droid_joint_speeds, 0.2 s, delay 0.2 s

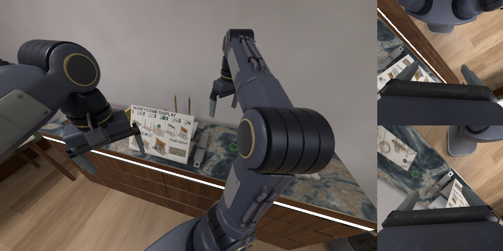R joints 104 -17 70 69 -1 105 -34, 336 -392 409, 0 0 -100, 0 100 0, 110. L joints -49 17 5 73 -14 107 52, 310 7 408, 0 0 -100, 0 100 0, 110. Torso joints 583. Base. Camera 45 -46 686, 65 -40 -65, -53 -85 0

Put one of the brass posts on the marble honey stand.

[-0.05, 0.00, -0.08, 0.01, 0.01, 0.00, -0.02, 0.00, -0.02, -0.01, 0.01, 0.01, 0.00, 0.00, 0.03, 0.00, 0.000, 0.275, 0.070, 0.27]
